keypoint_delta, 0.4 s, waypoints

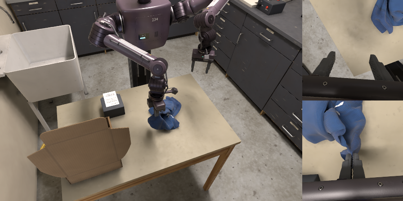R 27 818 652, 0 100 0, 34 0 -94, 2. L 273 727 891, 0 100 0, -98 0 18, 69. Base. Camera 1759, 0 74 67, 100 0 0

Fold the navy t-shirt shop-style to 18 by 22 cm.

R501487505504501489501500498 L500500500 B500500500
